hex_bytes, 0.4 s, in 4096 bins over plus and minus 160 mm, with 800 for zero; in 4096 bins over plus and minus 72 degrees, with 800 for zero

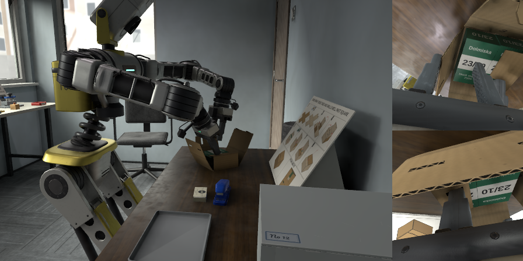R 76 301 1097, 42 88 22, -48 0 88, 0. L 79 268 1205, -17 98 -9, 48 0 -88, 46. Base. Camera 363, 0 20 98, 100 0 0

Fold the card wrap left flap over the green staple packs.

80880480C7FA807801FFF7CD99378F7FD7BD80195D800800800
